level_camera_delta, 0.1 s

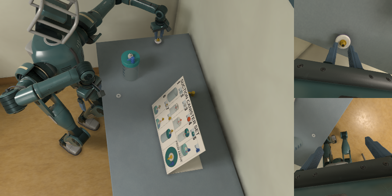R -207 1154 723, 0 100 0, -50 0 -87, 110. L 134 1434 1397, -1 100 1, -92 -1 -39, 28. Base. Camera 1502, 3 84 54, 100 -4 0

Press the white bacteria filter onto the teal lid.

R500500500 L499518501500500500500 B500500500
